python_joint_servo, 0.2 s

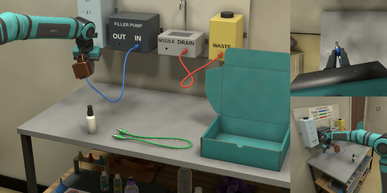R joints -2 8 95 13 58 149, 811 73 143, 32 20 -93, 48 -88 -2, 14. Base. Camera -632 -1334 809, 74 56 -37, 60 -80 -2
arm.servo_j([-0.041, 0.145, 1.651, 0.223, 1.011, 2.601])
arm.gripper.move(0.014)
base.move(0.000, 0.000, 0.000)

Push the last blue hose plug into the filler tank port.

arm.servo_j([-0.022, 0.117, 1.591, 0.378, 1.122, 2.757])
arm.gripper.move(0.000)
